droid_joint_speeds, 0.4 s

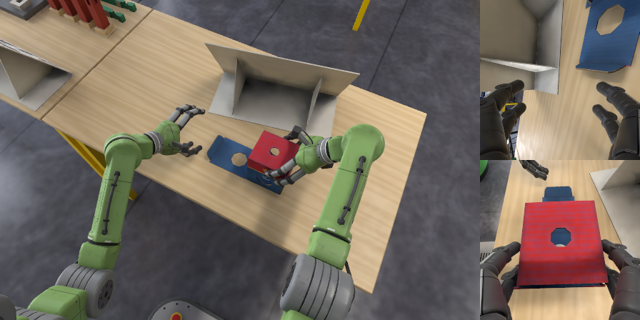R joints -2 33 45 18 75 -115 44, 655 -28 115, 1 60 -80, 100 -1 0, 106, tips 18 -61 147, 18 61 147, -18 62 147, -18 -61 147. L joints 17 -6 27 90 51 -72 3, 647 249 88, 82 -23 -53, -57 -15 -81, 99, tips 18 57 146, 18 -57 146, -18 -58 147, -18 57 147. Torso joints 652. Base. Camera 254 -95 851, 42 20 -89, 45 -89 1

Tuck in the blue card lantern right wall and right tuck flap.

[-0.02, 0.01, -0.06, 0.00, -0.04, 0.06, -0.04, 0.32, 0.000, 0.001, 0.003, 0.000, -0.011, -0.001, 0.000, -0.010, 0.000, 0.000, 0.013, 0.000, -0.01, 0.00, -0.02, -0.02, -0.02, 0.05, 0.01, 0.42, 0.000, -0.018, 0.000, 0.000, 0.029, 0.000, 0.000, 0.039, -0.001, 0.000, -0.029, 0.000, 0.000, 0.000, 0.000, 0.000]
